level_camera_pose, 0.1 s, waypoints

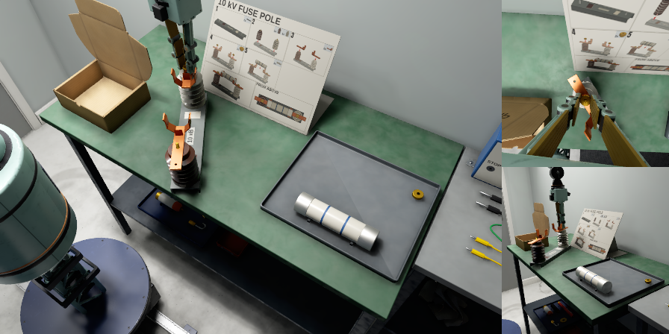R -210 739 947, 0 100 -1, 78 -1 -63, 26. Base. Camera 918, -2 80 60, 100 3 0
R448685487500600499578499437026 B500500500

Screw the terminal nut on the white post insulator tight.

R448685487500600500578500437036 B500501500
